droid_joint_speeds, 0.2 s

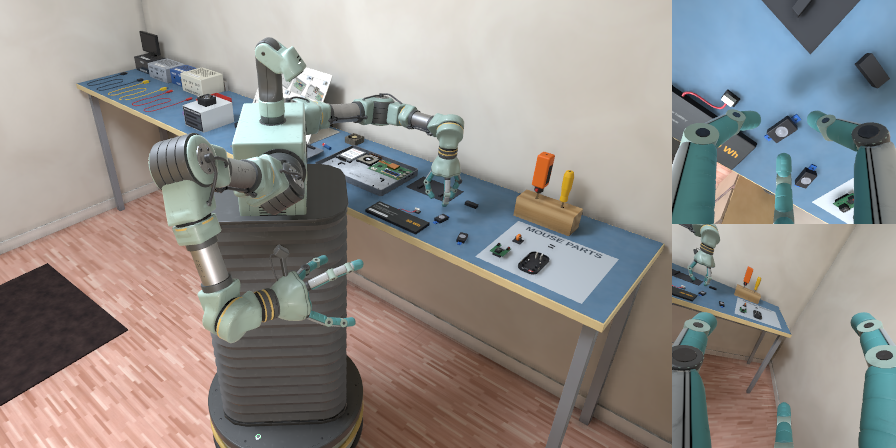R joints 32 136 -108 118 15 96 85, 177 -487 1099, 88 47 -8, 47 -88 -4, 142, tips 0 -82 147, 71 41 147, -71 41 147. L joints 79 37 -80 90 -136 114 42, 541 210 889, 0 0 -100, 89 46 0, 56, tips 0 36 147, 31 -18 147, -31 -18 146. Torso joints 347. Base. Camera 137 -1358 1788, 3 84 -53, 100 -4 -1

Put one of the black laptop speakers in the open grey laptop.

[0.00, 0.00, 0.00, 0.00, 0.00, 0.00, 0.00, 0.00, 0.000, 0.000, 0.000, 0.000, 0.000, 0.000, 0.000, 0.000, 0.000, -0.16, -0.03, 0.26, 0.05, -0.25, 0.23, 1.47, 0.61, 0.000, 0.000, 0.000, 0.000, 0.000, 0.000, 0.000, 0.000, 0.000, 0.000, 0.000, 0.000, 0.00]
